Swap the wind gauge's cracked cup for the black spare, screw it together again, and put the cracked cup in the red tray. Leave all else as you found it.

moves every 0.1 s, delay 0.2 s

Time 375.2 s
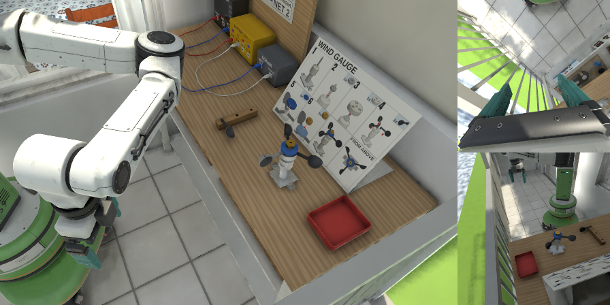C551 R436643317500600500513500599094e460596395

hold
B501499502
B504495508
B509490516
B513485524
B517481532
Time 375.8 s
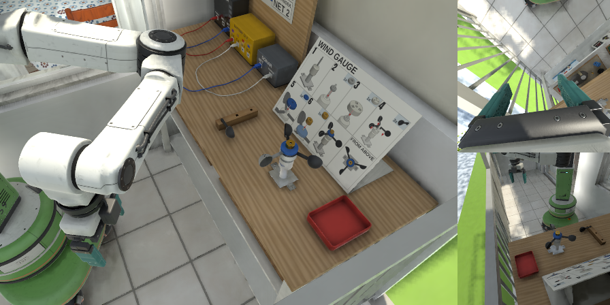C551 R438643318500600500511500599094e461596396

B522477539
B526472546
B529469553
B532466558
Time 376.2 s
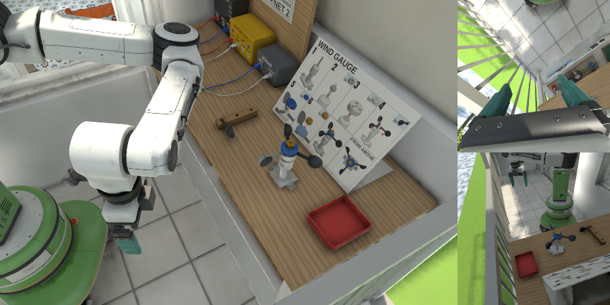C551 R454643324500600500501500600094e467596403

B535463562
B538461567
B540460570
B540459571
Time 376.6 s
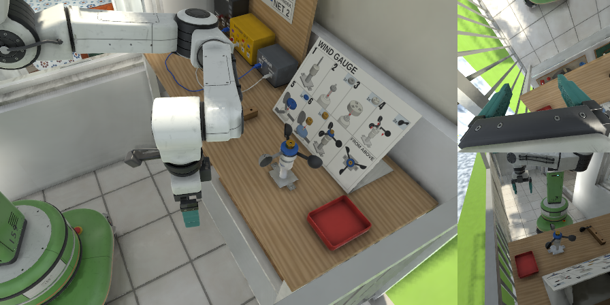C551 R479643339500600500483500598094e477596419

B541458572
B541457573
B540458572
B539460569
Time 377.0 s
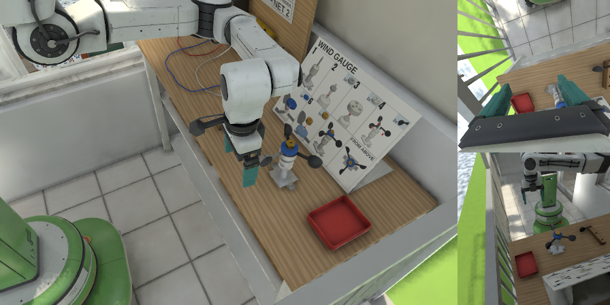C551 R505643363500600500461500592094e486596440

B538461566
R500500500 B536463563
B533466559
B529469553
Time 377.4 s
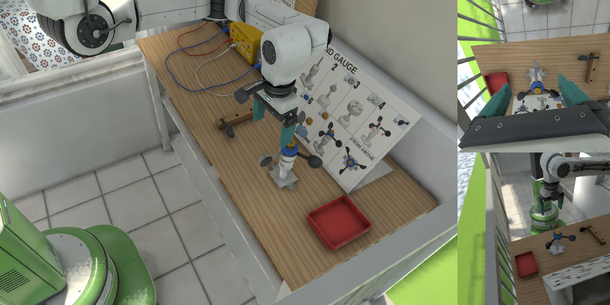C551 R524643391500600500443500582094e489596462

B526472546
B522476540
B518480533
B514485525
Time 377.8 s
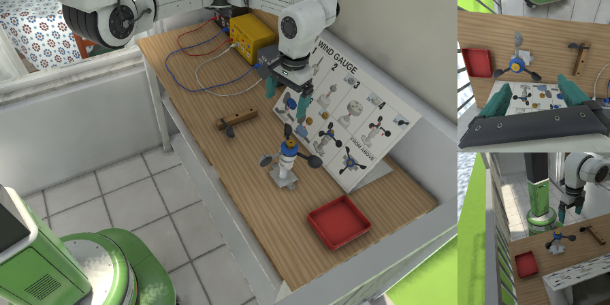C551 R534643413500600500431500572094e489596480

B509490517
B504495509
hold
hold
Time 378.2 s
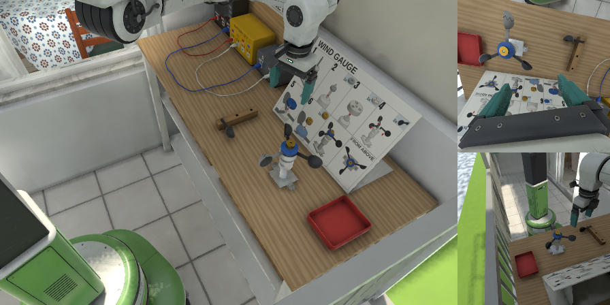C551 R538643424500600500426500568094e487596488

hold
hold
R500500499500501500460
R500500494500507500460
R500500489500515500460
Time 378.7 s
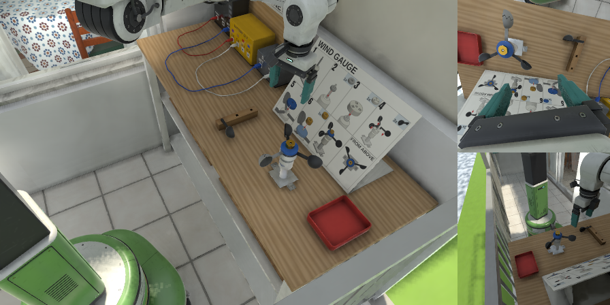C551 R538643424500600500426500567094e487596488

R501499487500529500500
R501499487500542500500e510493494
R500500488500550500500e509492495
R500500489500552500460e508494495
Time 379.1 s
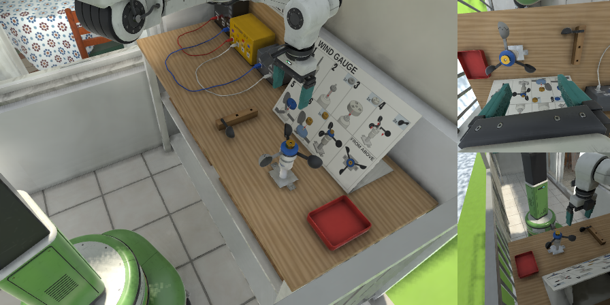C551 R538643420500600500450500587093e490596487

R501500490500552500461e507494496
R501500490500552500500e507493496
R500501490500552500500e507494496
R500501490500552500500e506495497
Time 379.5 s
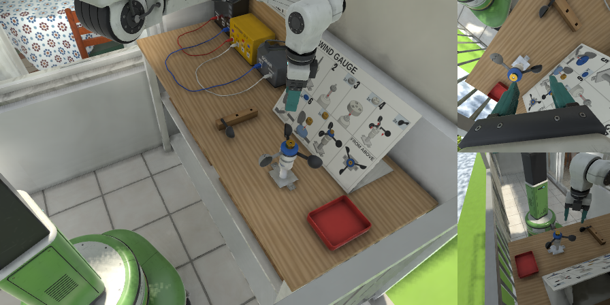C551 R538643415500600500523500597058e493593485

R500500491500552500500e506496496
R500500491500552500500e507496494
R501501490500552500500e507495495
R501502490500552500500e507495495
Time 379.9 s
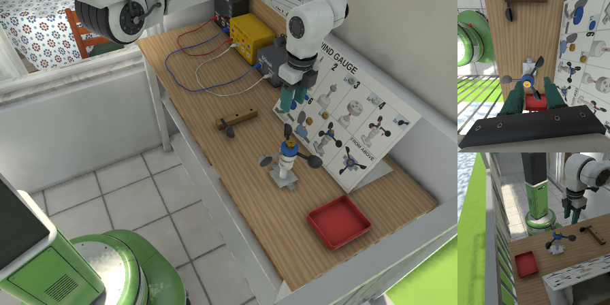C551 R538644411500600500583500555041e496590483

R500502491500552500500e506497495
R500502491500552500500e506497495
R501503491500552500500e506497495
R501503491500552500500e506497495
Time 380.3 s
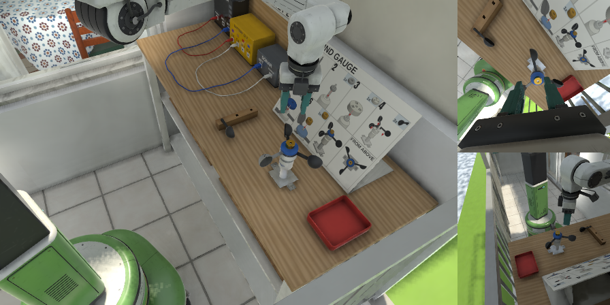C551 R538645407500600500599500483041e499589480

R500503491500552500500e506496495
R500505492500552500500e506498494
R501505492500552500500e506499494
R501505492499552500500e504500496
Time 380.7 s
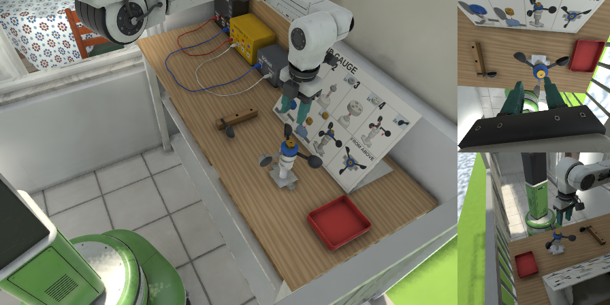C551 R538646404500600500560500420041e502587478

R500506493499552500500e504501495
R500508494500552500500e504499496
R500510494500549500500e504500496
R500511495500543500500
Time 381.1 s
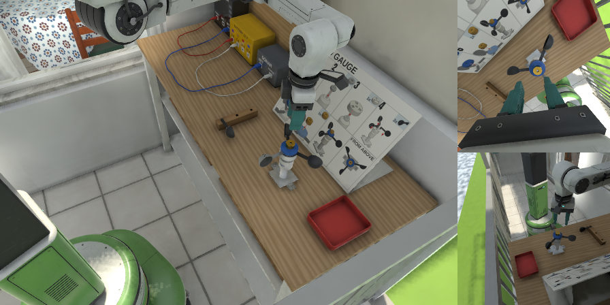C551 R539649401500600500489500401041e504587476

R500512497500530500500
R500512498500517500500
R500509499499508500500
R500505500
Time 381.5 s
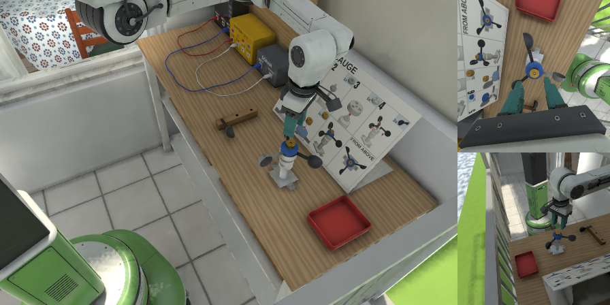C551 R539654399500600500438500421041e505588474

hold
hold
hold
hold
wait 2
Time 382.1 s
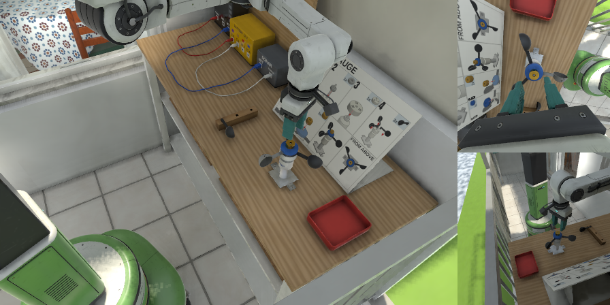C551 R539656399500600499436499423041e505590474

hold
R500508499501503500500
R500516498500507500500
R500524498500508500500
R500527498500506499500
R499523498500504500500
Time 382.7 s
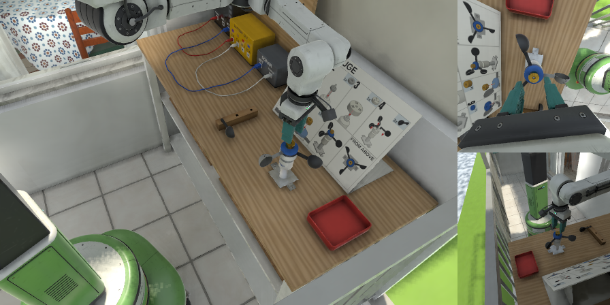C551 R539660398499600500432499427041e505591473

R500515499e500505499
R500507500
hold
hold
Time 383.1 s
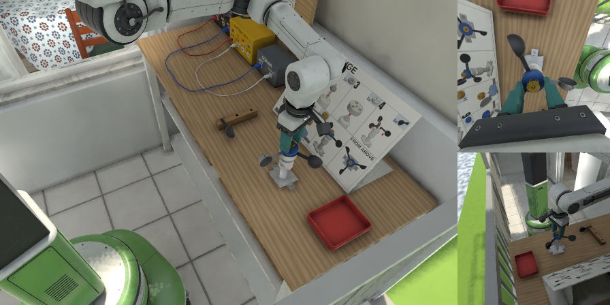C551 R539669398499600500428499430041e505596472

R500499500500500500460
R500499500500500500460
R500500500500500500460
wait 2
R500499500500500500468
hold
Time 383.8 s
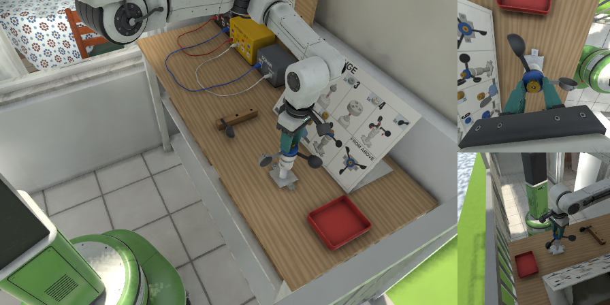C551 R539669398499600500428499430032e505596472

hold
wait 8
R500498500500491500500
R500497500500479500500
R500497500500464500500
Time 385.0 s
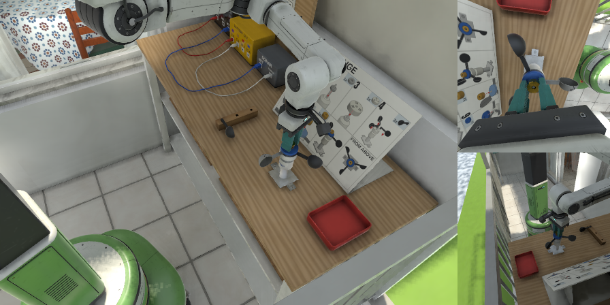C551 R539669398500600500429500430023e505596472

R500496500500450500500
R500496500500443500500e496509502
R500496500500442500500e497508500
R500496500500443500500e497510499
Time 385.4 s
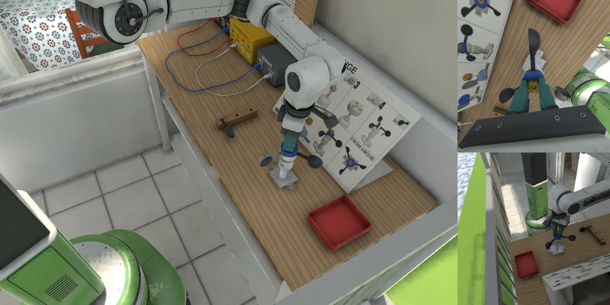C551 R539669398499600500469500405023e504600472

R500496500500443500500e496512500
R500496500500442500500
R500496500500442500500
R500496500500443500500
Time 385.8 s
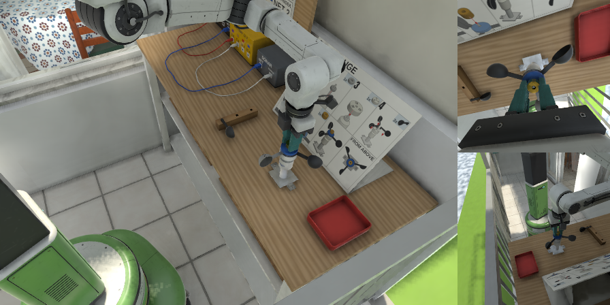C551 R539669398500600499549500413023e503605472

R500496500500443500500e496513497
R499496501500443500500e496512497
R499496501500443500500
R499496501500442501500
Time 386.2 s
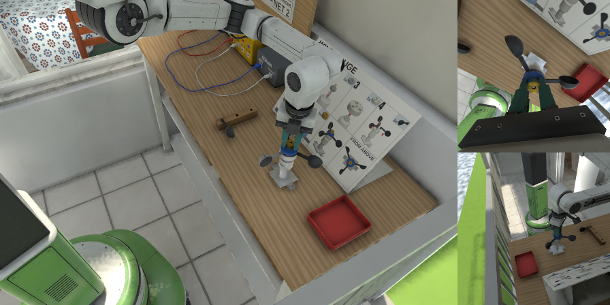C551 R539669398500600499597500477023e500612471

R499496500500442501500
R499496500500443500500e495516494
R499496500500443500500e499504498
R499496501500443501500e499502499
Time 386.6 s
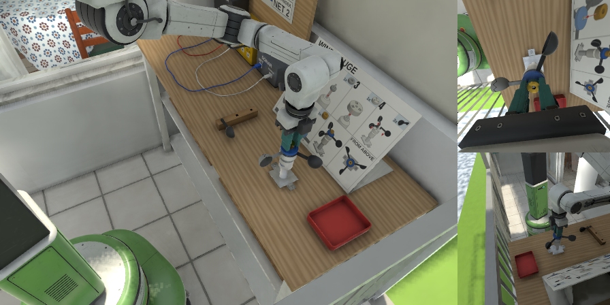C551 R539669398500600500582500557023e498620469

R499496501500443501500e501498500
R499496500500443501500e501498500
R499496500500442500500e502495501
R499496500500442500500e501499500
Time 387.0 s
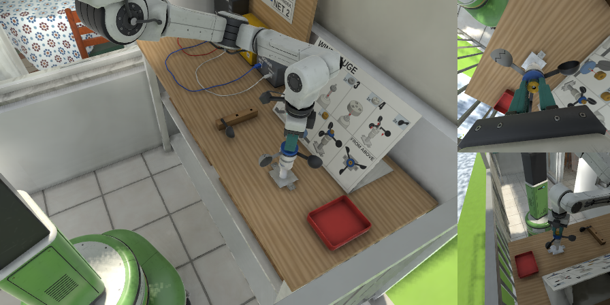C551 R539669398500600500514500599023e497622468

R499496500500443501500e501498501
R499496500500443500500e500501500
R499496500500443500500e500499500
R499496500500443500500e498505498
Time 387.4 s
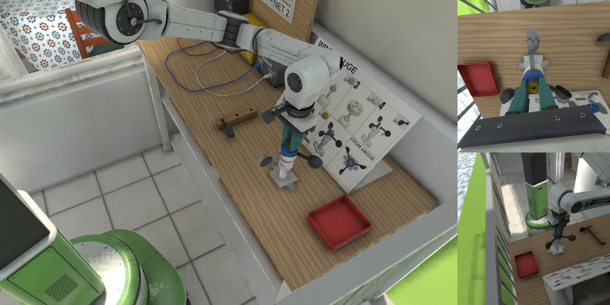C551 R539669398500600500436500577023e497622468

R499496500500445500500e497509496
R499496500500456500500e500502499
R499496500500471500500e502496502
R499496500500485500500e502495502
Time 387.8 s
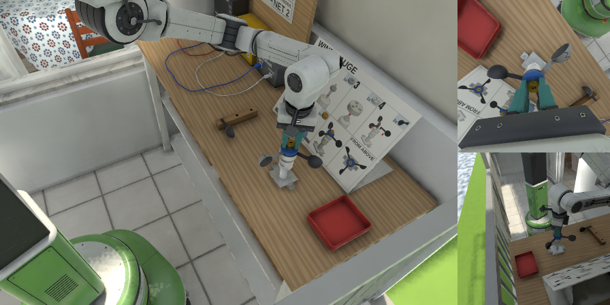C551 R539669398500600500400500498023e496624467

hold
hold
hold
R499496500500501500514
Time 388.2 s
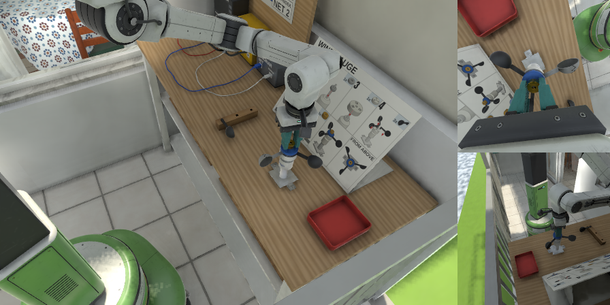C551 R539669398500600500402500478023e496623468

R499496500500501500510
hold
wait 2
R500500499
R500500499500508500500
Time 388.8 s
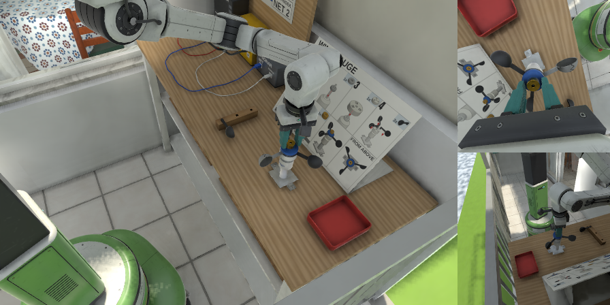C551 R539667398500600500402500478033e496623468

R500500500500521500500
R500500500500536500500
R500500500500548500500e506482506
R500500500500555500500
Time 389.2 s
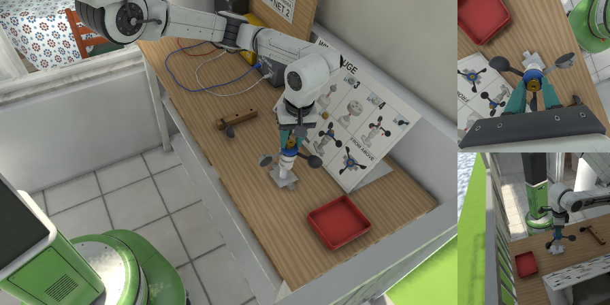C551 R539668398500600500400500499033e497622468

R500500500500557500500
R500500500500557500500e506481505
R499500500500557501500
R500500500500558500500
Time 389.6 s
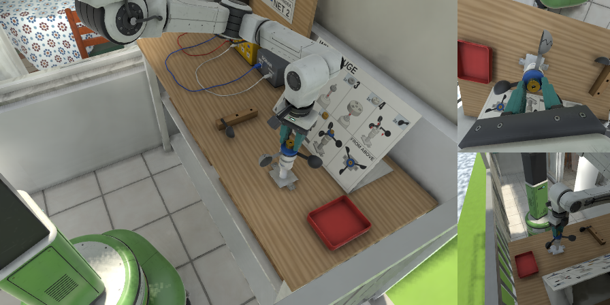C551 R539668398500600500428500570033e499615470

R500500499500558500500e506482503
R500499500500557500500
R500499500500557500500
R500500500500557500500e504485502
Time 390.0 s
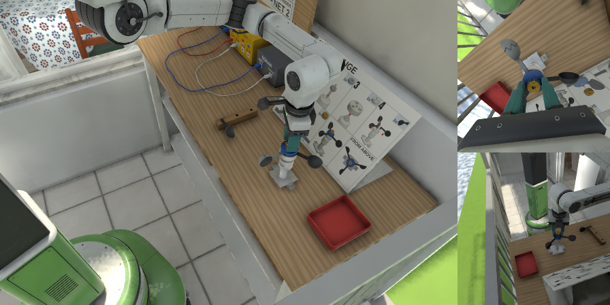C551 R539668398500600500504500600033e502607472

R500500500500557500500
R500499500500557500500
R499500500500557500500e504486500
R500500500500558500500
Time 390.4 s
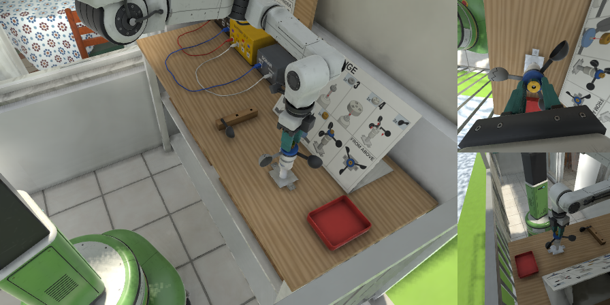C551 R539668398500600500582500557033e504600472

R500500500500558500500
R500500500500557500500e504487499
R500499500500557500500
R500499500500557500500
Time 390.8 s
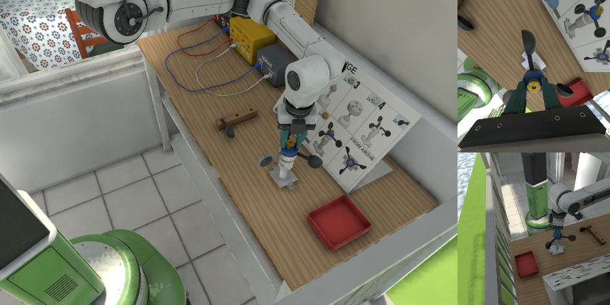C551 R539668398500600500599500488033e505596472

R500500500500557500500e502492500
R499500500500557500500
R499500500500558500500e503490498
R500500500500558500500
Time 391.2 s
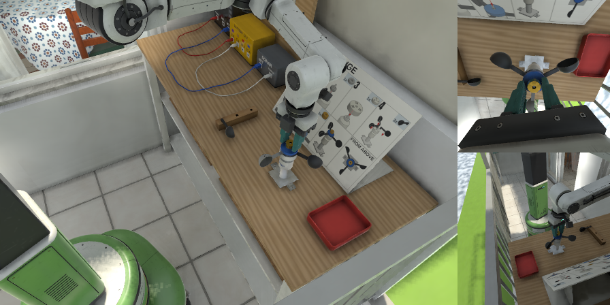C551 R539668398500600500558500419033e507592472

R500500500499557500500e502490499
R500500500499552500500
R500499499500544500500
R500500499500531500467
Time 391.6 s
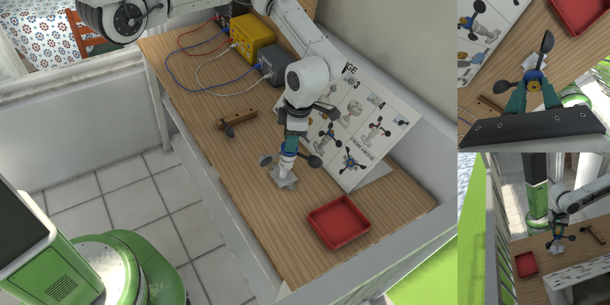C551 R539668398500600500480500402033e508588471

R500500500500515500500
hold
hold
hold
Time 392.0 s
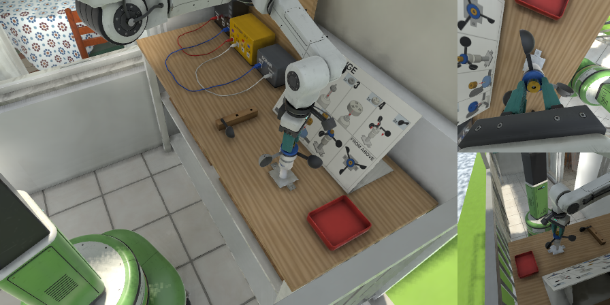C551 R539668398500600500446500416033e508587471

hold
hold
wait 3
R500499500500485500500
R500498500500470500500e499499502
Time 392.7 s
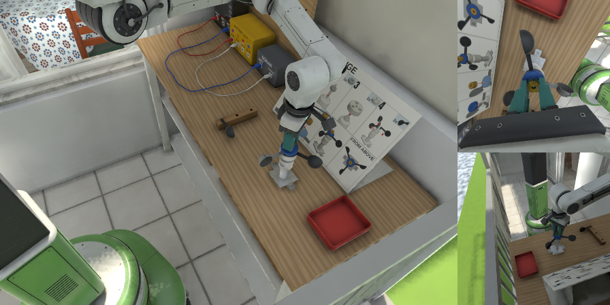C551 R539668398500600500446500416023e508587471

R500497500500456500500
R500497500500448500500
R500496500500444500500e498506501
R500495500500443500500e498505501
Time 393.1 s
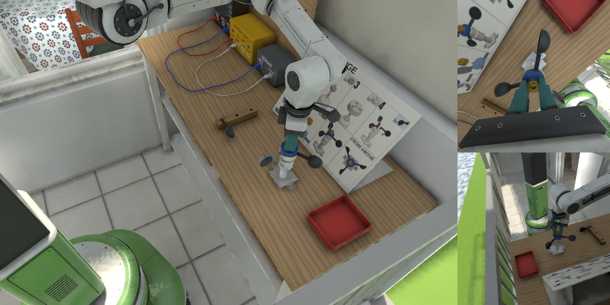C551 R539668398500600500501500400023e507589471

R500495500500442500500e497505503
R500495500500442500500e498506501
R500495500500443500500e498506501
R500495500500443500500e497507502
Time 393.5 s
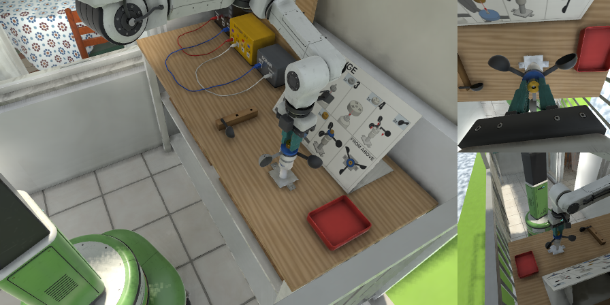C551 R539668398500600500574500433023e506592472

R500495501500442500500e497508501
R499495501500442500500e497508501
R499495501500443500500e497508501
R499495501500443500500e497509500
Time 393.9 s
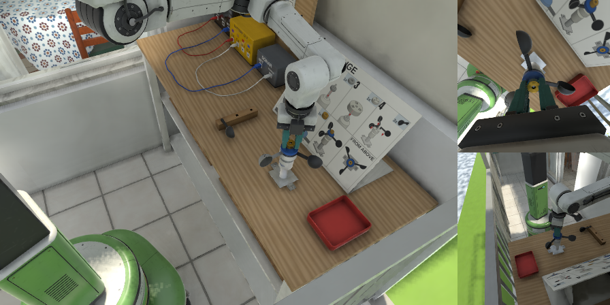C551 R539668398500600500600500499023e506595472

R499495501500442501500e497510500
R499495500500442501500e497510500
R499495500500443500500e496512500
R499495500500443500500e496512500
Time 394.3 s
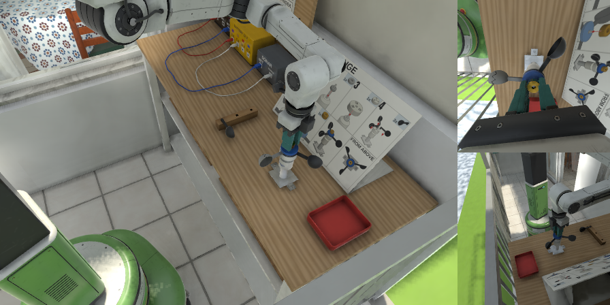C551 R539668398500600500560500580023e504601472

R499495500500443501500e496513499
R499495500500443501500e496513499
R499495500500442500500e495513499
R499495500500442500500e495514498
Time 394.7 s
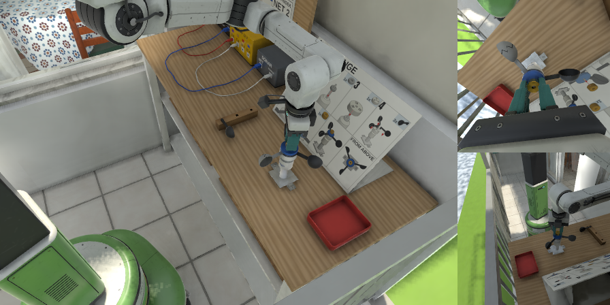C551 R539668398500600500492500600023e502606472

R499495500500443500500e495515498
R499495500500443500500e495516497
R499495500499443500500e494516496
R499496500499444500500e494516496
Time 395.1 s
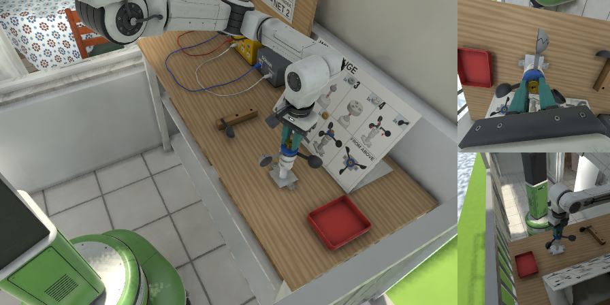C551 R539668398500600500421500561023e500612471

R499496500500451500500e495514496
R499496500500461500500e496512496
R499496500500478500500
R499496500500492500500
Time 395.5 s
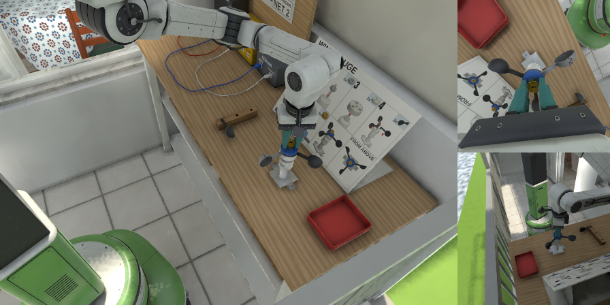C551 R539668398500600500400500491023e498619469

hold
hold
R499496500500501500515
R499496500500501500510
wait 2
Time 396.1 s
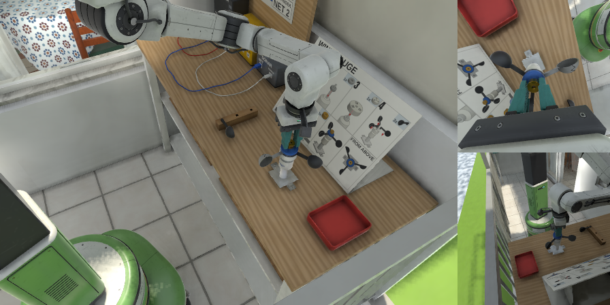C551 R539668398500600500402500478023e497621468

hold
hold
R500500499500502500500
R500500499500514500500
